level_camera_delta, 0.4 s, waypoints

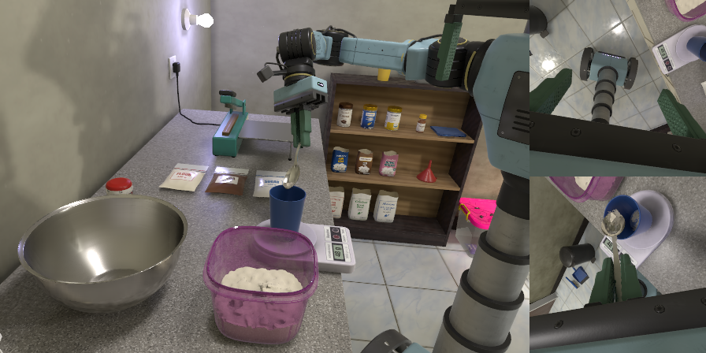R 91 274 761, 7 84 -54, -66 45 60, 9. L 291 84 502, 0 100 0, -65 0 76, 110. Camera 1405, 2 43 90, 100 -5 0

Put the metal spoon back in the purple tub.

R493509495504518471491 L500500500
